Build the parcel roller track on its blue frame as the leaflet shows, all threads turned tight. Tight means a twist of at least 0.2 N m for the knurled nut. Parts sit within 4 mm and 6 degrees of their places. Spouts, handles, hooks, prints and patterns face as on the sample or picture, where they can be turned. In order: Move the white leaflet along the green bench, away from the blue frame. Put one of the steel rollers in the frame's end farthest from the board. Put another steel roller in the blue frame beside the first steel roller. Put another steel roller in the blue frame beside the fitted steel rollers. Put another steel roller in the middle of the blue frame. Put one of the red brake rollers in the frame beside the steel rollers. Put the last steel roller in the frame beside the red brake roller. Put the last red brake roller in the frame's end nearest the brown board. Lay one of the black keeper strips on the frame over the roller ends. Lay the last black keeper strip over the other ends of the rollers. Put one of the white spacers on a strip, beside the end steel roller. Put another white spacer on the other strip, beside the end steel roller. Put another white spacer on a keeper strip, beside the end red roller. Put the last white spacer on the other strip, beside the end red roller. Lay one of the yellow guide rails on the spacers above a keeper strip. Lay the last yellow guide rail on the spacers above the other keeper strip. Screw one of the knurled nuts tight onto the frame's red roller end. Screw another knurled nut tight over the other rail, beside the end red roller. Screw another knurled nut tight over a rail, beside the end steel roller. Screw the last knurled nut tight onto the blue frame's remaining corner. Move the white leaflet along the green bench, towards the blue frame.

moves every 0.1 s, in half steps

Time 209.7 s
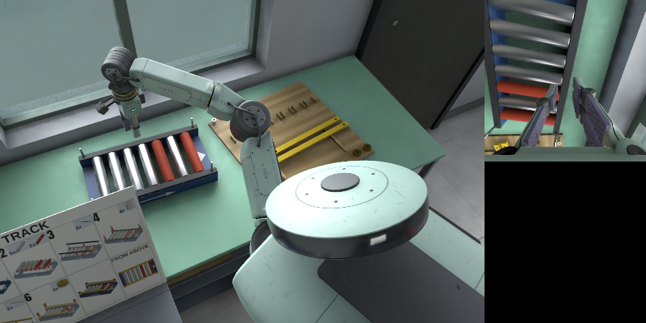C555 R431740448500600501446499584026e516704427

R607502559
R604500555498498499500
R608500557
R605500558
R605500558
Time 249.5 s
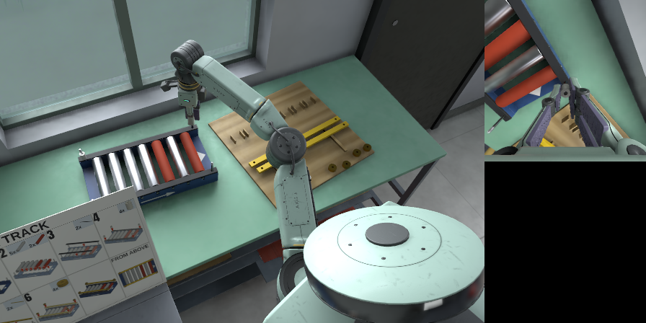C555 R473747467500600500513500599013e539709409

R500510500
R500518500
R500522500
R500524500
R500522500
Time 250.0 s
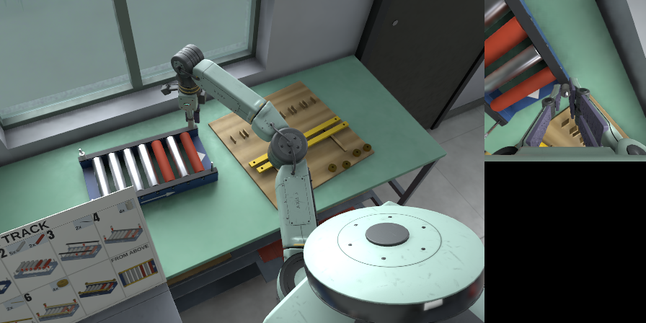C555 R473751467500600500513500599013e540711410

R500516500
R500508500500500500513
R500504500
hold
hold
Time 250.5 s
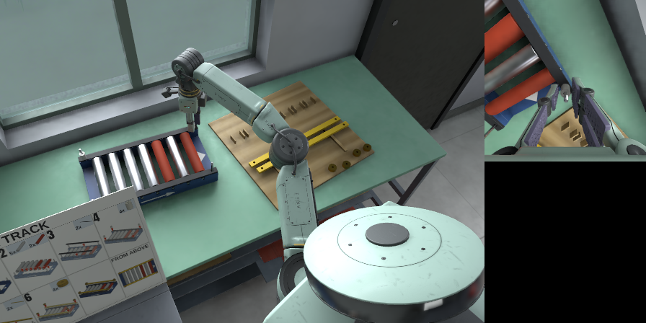C555 R473754467500600500513500599026e541712411

hold
hold
R500488500
R500474500
R503452497
R514438493
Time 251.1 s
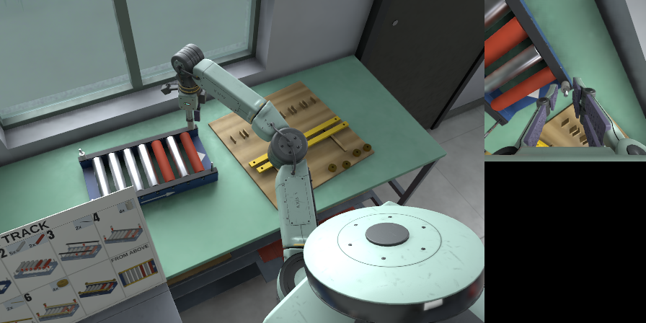C555 R473749466500600500513500599026e540710410

R548444479
R582464464500502500500
R603486456
R607496451
R607500451498502499500
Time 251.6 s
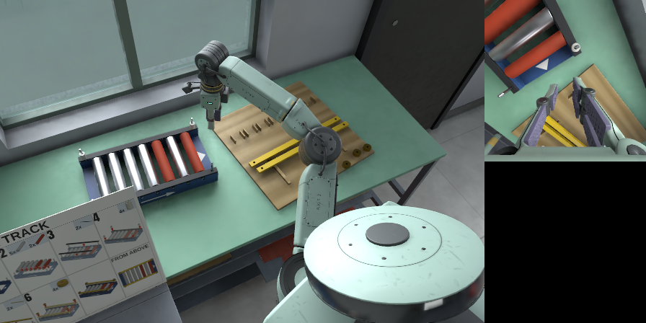C555 R489740459500600501514499599026e563704406

R606500453
R606500453497502501500
R607502451
R609502452498502499500
R607502451
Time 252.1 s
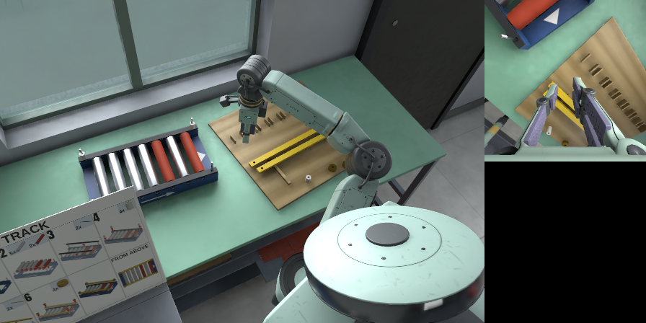C555 R519740446500600501516499599026e591703395

R607500451496502498500
R607500451
R604500452498502499500
R609504452
R607508451498502499500
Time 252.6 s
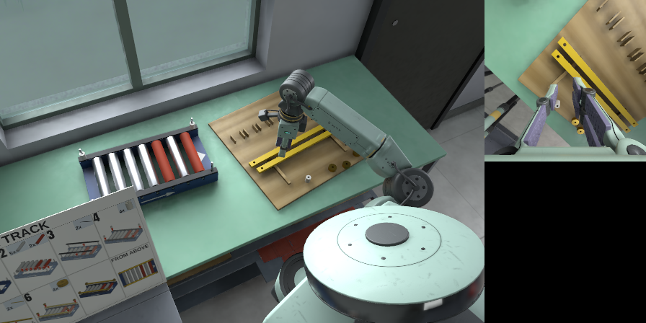C555 R543740435500600501517499599026e613707378

R601516455
R585540462498502499500e556524428
R563560472e542508431
R537568483e527504451
R518560492
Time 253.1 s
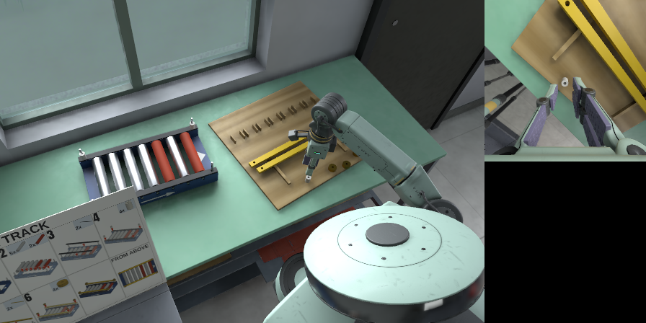C555 R565751425500600500518500598026e625711361

R505544498
R500528500
hold
R500502500
hold
hold
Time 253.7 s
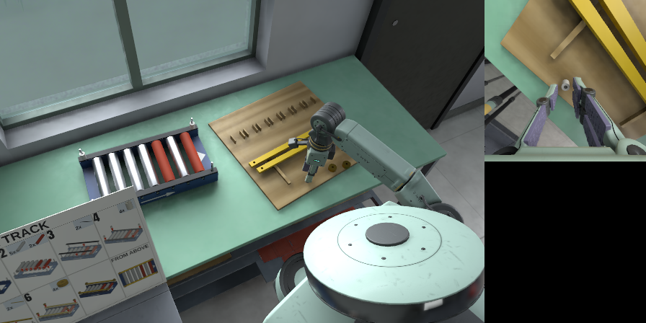C555 R565758425500600500518500598026e626714360

hold
R500508500
R500516500
R500524500
R502526501
R502524501
